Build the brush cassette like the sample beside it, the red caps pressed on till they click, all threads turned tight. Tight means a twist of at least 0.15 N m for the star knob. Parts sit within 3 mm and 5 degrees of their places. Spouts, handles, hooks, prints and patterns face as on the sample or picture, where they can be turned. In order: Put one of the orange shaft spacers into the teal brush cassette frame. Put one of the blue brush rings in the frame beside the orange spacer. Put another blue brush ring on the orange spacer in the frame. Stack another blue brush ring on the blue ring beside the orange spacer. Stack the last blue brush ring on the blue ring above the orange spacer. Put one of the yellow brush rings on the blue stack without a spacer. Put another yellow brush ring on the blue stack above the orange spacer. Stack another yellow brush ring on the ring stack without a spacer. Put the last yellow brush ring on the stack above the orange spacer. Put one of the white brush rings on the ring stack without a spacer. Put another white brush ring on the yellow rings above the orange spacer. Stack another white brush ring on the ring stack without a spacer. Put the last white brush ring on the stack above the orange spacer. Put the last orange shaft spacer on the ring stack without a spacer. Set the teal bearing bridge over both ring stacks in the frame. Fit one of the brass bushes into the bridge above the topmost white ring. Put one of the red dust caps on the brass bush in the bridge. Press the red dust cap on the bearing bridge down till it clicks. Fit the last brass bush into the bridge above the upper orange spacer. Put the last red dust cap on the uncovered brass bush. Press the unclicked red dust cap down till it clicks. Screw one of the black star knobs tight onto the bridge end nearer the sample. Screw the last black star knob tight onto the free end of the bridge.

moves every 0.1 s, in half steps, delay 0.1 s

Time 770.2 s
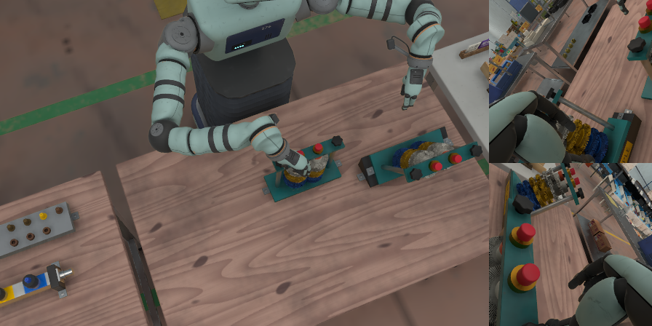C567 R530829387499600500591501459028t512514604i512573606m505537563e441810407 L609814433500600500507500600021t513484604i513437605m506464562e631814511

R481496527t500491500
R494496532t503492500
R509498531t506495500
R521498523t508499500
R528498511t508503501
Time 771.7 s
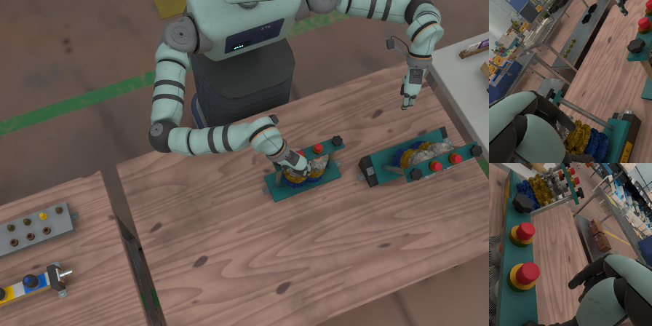C567 R531829387500600500591500459032t510510605i512573606m505537563e442810407 L609813433500600500507500600021t513484604i513437605m506464562e631814511

Rt502492500
Rt503493500
Rt504493500
Rt506494500
R492496503t507494500
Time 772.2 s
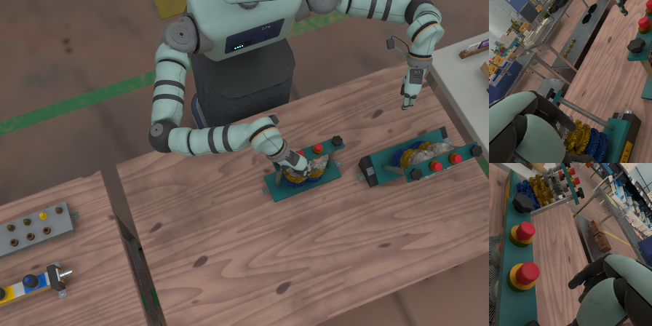C567 R531829387500600500591500459037t508506604i512573606m505537563e442810407 L609813433500600500507500600021t513484604i513437605m506464562e631814511

R481496504t508494499
R473496509t508494499
R472496517t508494499
R480496524t508496500
R491496529t508499500
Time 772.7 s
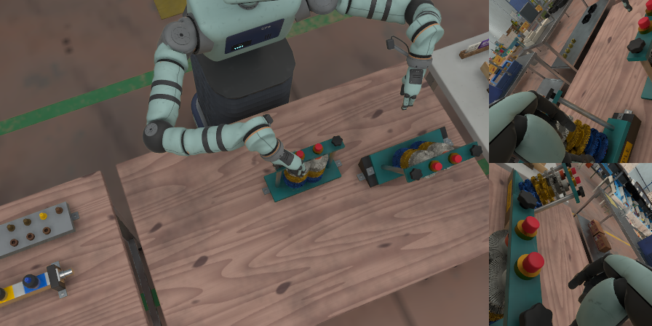C567 R527829388500600499591500460041t511501604i512573606m505537563e437811408 L608813433500600500507500600021t513484604i513437605m506464562e631814511

R502498527t505502500
R513498522t503503500
R519498516t501504500
R523496507t500505501
R521496502t499505501
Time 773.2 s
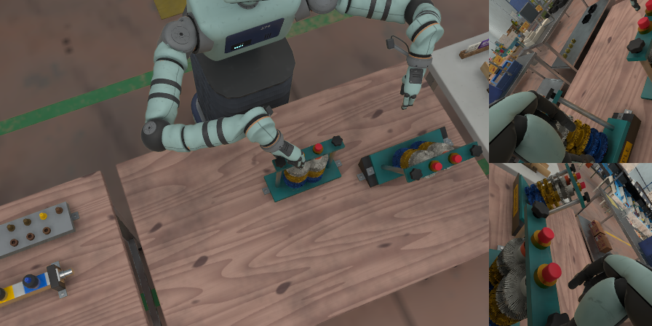C567 R528829394500600500591500459041t518501604i512573606m505537563e438810408 L609813434500600500507500600021t513484604i513437605m506464562e631814511

Rt498506500
Rt496505500
Rt495504500
Rt495503500
Rt495502500
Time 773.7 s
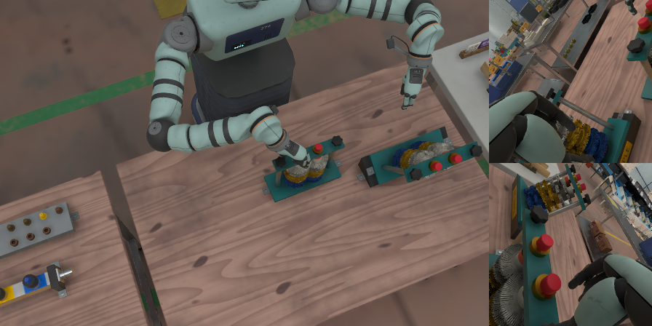C567 R531829394500600500591500459036t517507604i512573606m505537563e440810407 L609813434500600500507500600021t513484604i513437605m506464562e631814511

R501498498t494501499
R502498494
R503496493t494500499
R504496491t493499500
R502498490t493498500
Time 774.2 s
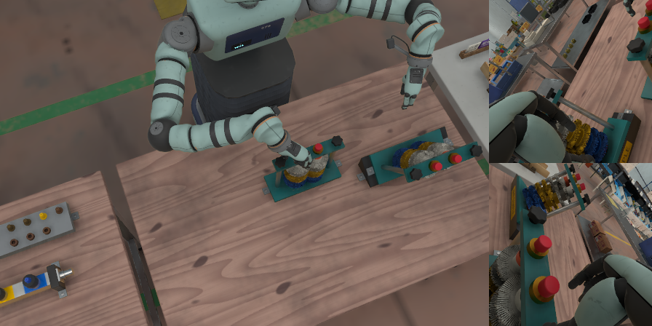C567 R533829393500600500591500459033t515509604i512573606m505537563e442810407 L609813434500600500507500600021t513484604i513437605m506464562e631814511

R498498489t493497500
R498498489t494495500
R495498490
R491498490t495493500
R491498490t496492500
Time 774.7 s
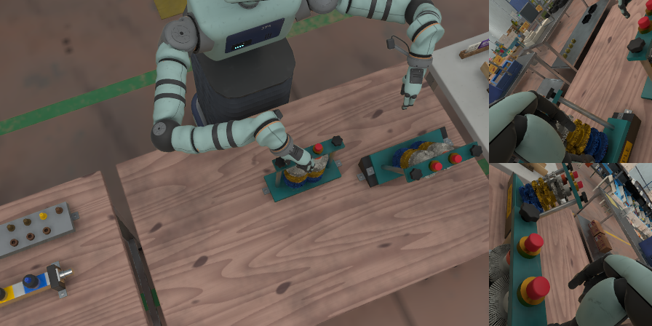C567 R534829390499600500591500459032t511511604i512573606m505537563e443810407 L609813434500600500507500600021t513484604i513437605m506464562e631814511

R491498490t497491499
R488498493t499490499
R485496494t501491499
R486496497t503491500
R486498499t505492500
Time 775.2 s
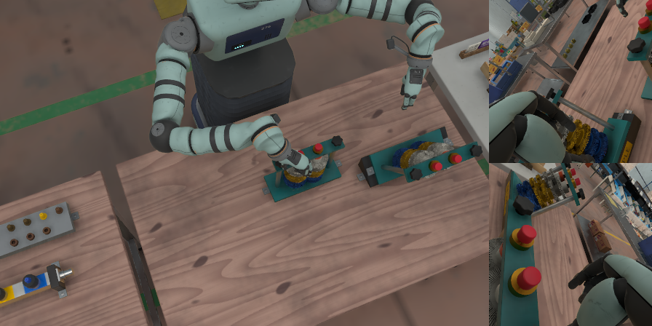C567 R532829387500600500591500459035t507507604i512573606m505537563e442810407 L609813433500600500507500600021t513484604i513437605m506464562e631814511

R487498501t506494500
R486498503t507495500
R486498503t507497500
R487498506t507497500
R487496510t507499500
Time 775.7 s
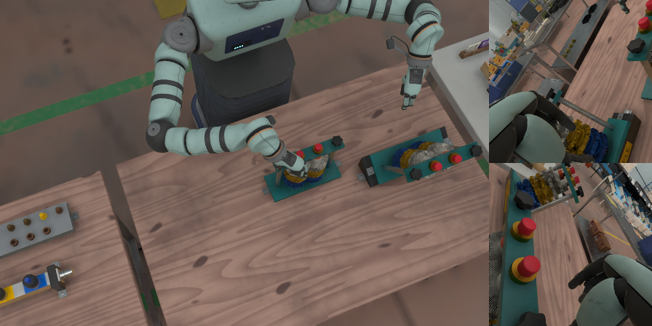C567 R529829386500600500591500459040t510502604i512573606m505537563e439810407 L609813433500600500507500600021t513484604i513437605m506464562e631814511

R487496510t507500500
R489496511t508501500
R493496512t507502500
R494498515t506503500
R496498516
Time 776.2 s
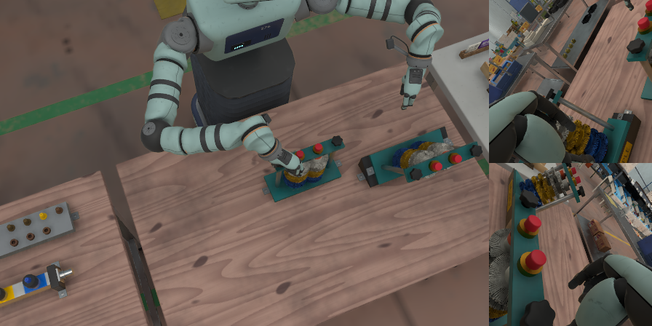C567 R526829388500600499591500459040t512502604i512573606m505537563e436810408 L608813433500600500507500600021t513484604i513437605m506464562e631814511

R498496516t505504501
R500496517t505505501
R501496515t504506501
R504498512t504507500
R506498513t503507500
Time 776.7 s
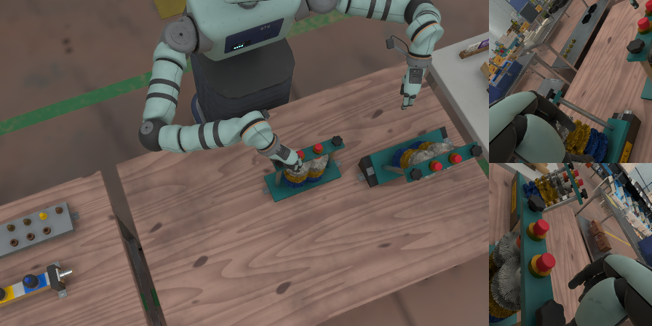C567 R525829391500600499591500459040t514502604i512573606m505537563e435810408 L608813434500600500507500600021t513484604i513437605m506464562e631814511

R508498514t503508500
R508496512t503509500
R511496511t503510500
R513498510
R514496508t503512500e516510498
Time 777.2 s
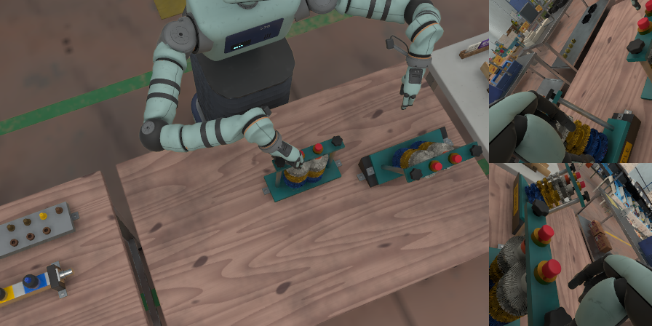C567 R527829393500600500591500459041t513501604i512573606m505537563e436810408 L608813433500600500507500600021t513484604i513437605m506464562e631814511

R514496503
R516498502t503514500
R499498502t503515500
Rt503517500
hold
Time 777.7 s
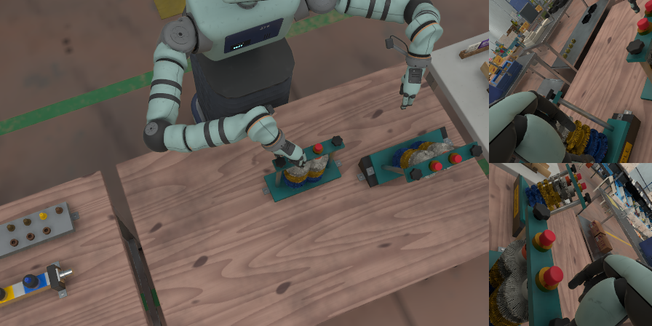C567 R528829394500600500591500459041t515502604i512573606m505537563e438811408 L608813434500600500507500600021t513484604i513437605m506464562e631814511

R502496501t501514500
Rt501515500
Rt500515500
R500494506501500498500
R497488514
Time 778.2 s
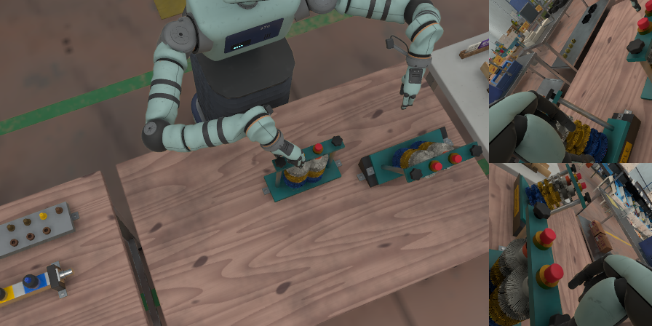C567 R528829394500600500591500459039t516504604i512573606m505537563e438811408 L608813434500600500507500600021t513484604i513437605m506464562e631814511

R497480514
R499476504t499508499
R491480495t497495500
R475492488t497489501
R468504488
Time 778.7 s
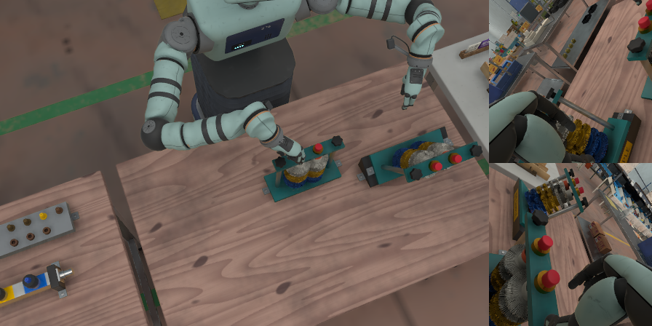C567 R527826395500600500591500459026t515516604i512573606m505537563e437808408 L609813434500600500507500600021t513484604i513437605m506464562e631814511

R475518497t498493500
R486520503
R494510504
hold
hold
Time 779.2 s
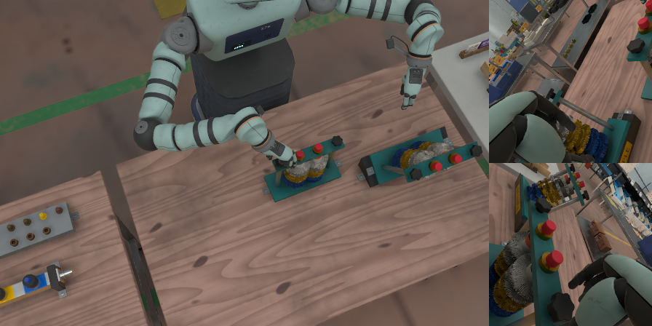C567 R522829394500600500591500459037t513505605i512573606m505537563e431811409 L609813434500600500507500600021t513484604i513437605m506464562e631814511

hold
R499496502500464500500t500504500i500496500
R499498502500430500500t500510500i500491500
R497498501501418498500t500511500i500489500
R497498501501424498500t500510500i500489500
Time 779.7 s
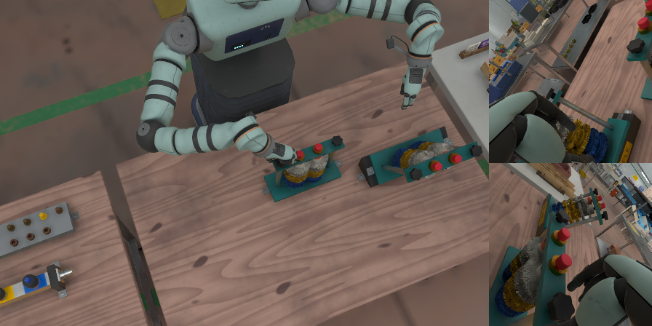C567 R522829394500600500600500492028t512511605i512567606m505537562e433813408 L609813434500600500507500600021t513484604i513437605m506464562e631814511

R499496502500452500500t500509500i500487500
Rt500510500i500493500
Rt500498500i501493500
Rt500507498i501492498m500500499
Rt502517495i503482494m500500497
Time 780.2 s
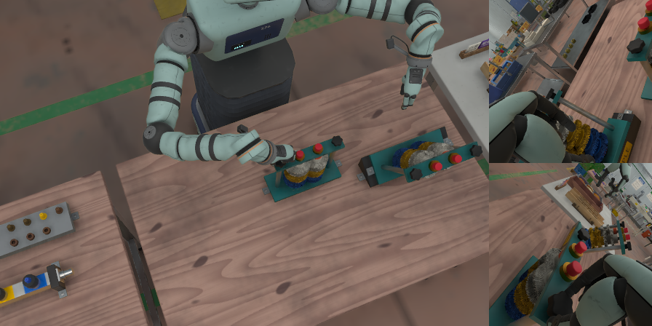C567 R522829394500600501598500521016t512517605i513556606m505537562e437815408 L609813434500600500507500600021t513484604i513437605m506464562e631814511

R497498501t503527491i505475489
Rt503527491m500500497
Rt503529490i505474488m500500497
R497496501500504500500
R497496501500528500500m500500497e493506502
R497498503500554500500
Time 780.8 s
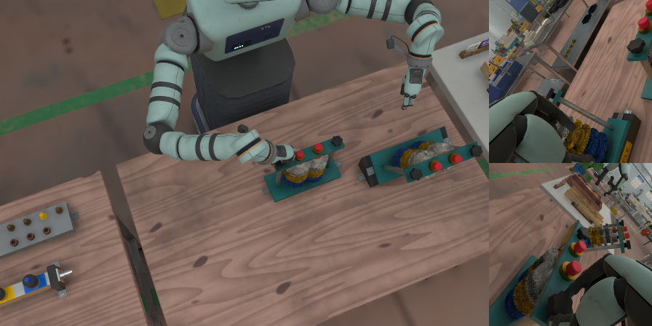C567 R522829394500600501599500517013t512519605i513554605m505537557e437815408 L609813434500600500507500600021t513484604i513437605m506464562e631814511

R497498503500564500500
R497496501498566499500t507528490m500500498
R498496499498566499500t511528490m500500498
R496496499500566500500
R496496500500568500500t515528490m500501498
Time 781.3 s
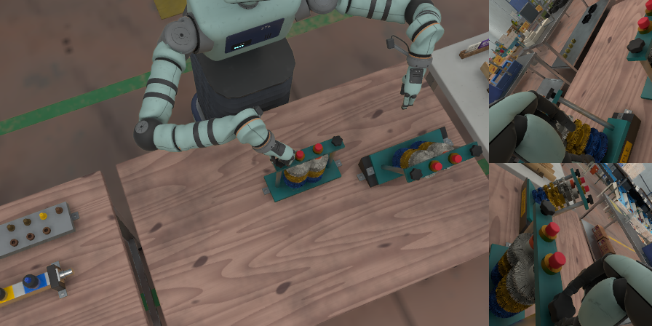C567 R523829394500600500591500458012t504520604i515553605m505537554e431811409 L609813434500600500507500600021t513484604i513437605m506463562e631814511

R496496500500564500500
R496496500500540500500t518528490
hold
Rt521528490
R496496500500502500500
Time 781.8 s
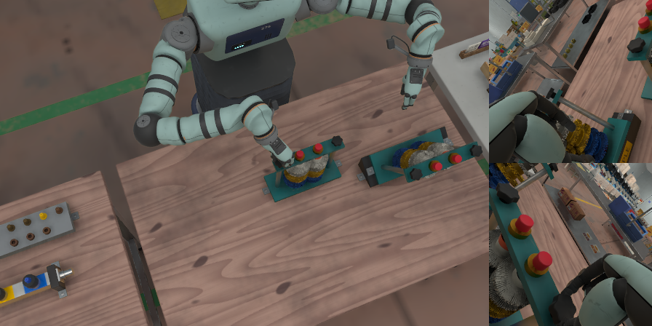C567 R523829394501600500571499429012t502521603i515553605m505538552e433804409 L609813434500600500507500600021t513484604i513437605m506464562e631814511

Rt515522494i501479492
R495494502t506508499i500493498
R495490502t499500500i501500500
R496484500500500500500t500499500i501501500
R496474500500498500500t501498500i500501500
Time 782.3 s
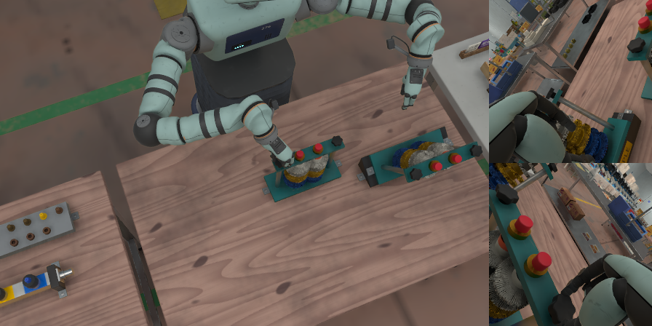C567 R523829394501600500570499429015t502519603i516555606m505538552e433803409 L609813434500600500507500600021t513484604i513437605m506464562e631814511

R495464502500492500500t501498500i500501500
R492452505500488500500t502495500i500505500m500500502
R470440512t506491501i499511500m500499505
R443432519t507488501i498516500m500500505
R423436526t507488500i498515499m500500505e442470522
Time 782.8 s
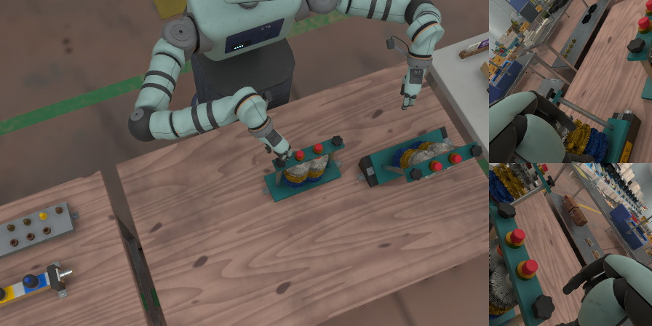C567 R518816395501600500574499433025t506512604i515563606m505537556e430798410 L609813433500600500507500600021t513484604i513437605m506464562e631814511

R410444532i498509499m500500505
R404450531t503496500m500499504
R406452532
R413452531
R421454527m500500501
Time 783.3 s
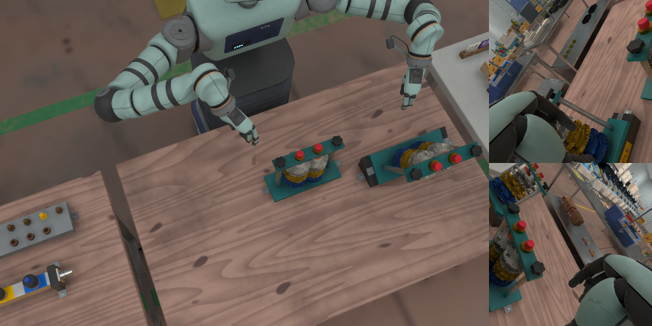C567 R494802403502600499574498433041t512502604i513575605m505536562e410789420 L608813434500600500507500600021t513484604i513437605m506464562e631814511

R443464521
R465476512
R483486504
R495494502
hold
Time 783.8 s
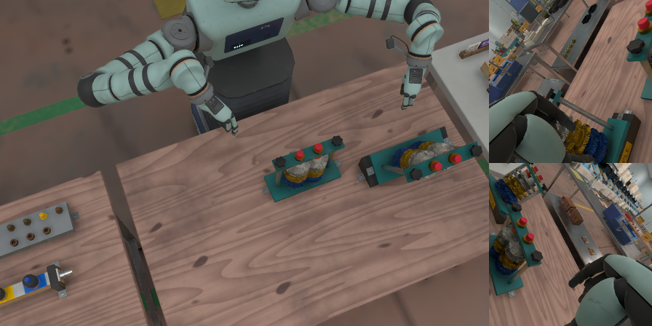C567 R483796407501600500574499433041t512502604i513575605m505536563e399785429 L608813434500600500507500600021t513484604i513437605m506464562e631814511

hold
hold
hold
hold
hold
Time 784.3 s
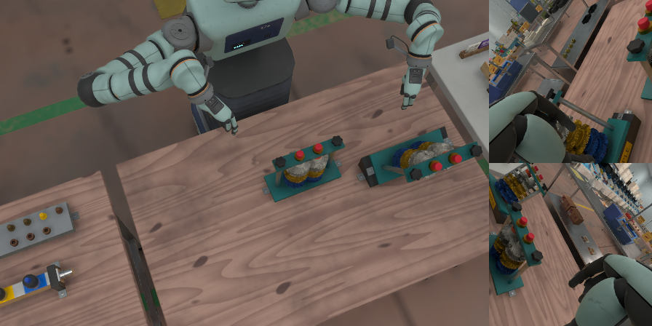C567 R483796407501600500574499433041t512502604i513575605m505536563e399785429 L608813434500600500507500600021t513484604i513437605m506463562e631814511

hold
hold
hold
hold
hold
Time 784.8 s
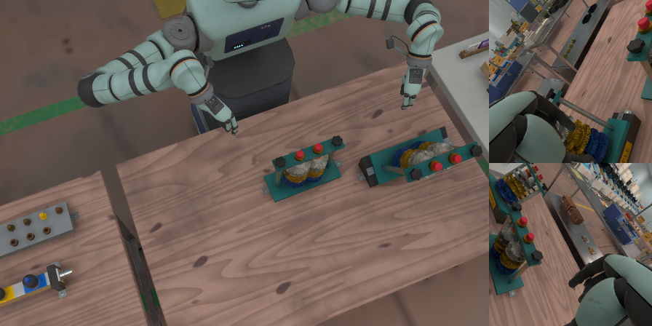C567 R483796407501600500574499433041t512502604i513575605m505536563e399785429 L609813433500600500507500600021t513484604i513437605m506464562e631814511

done
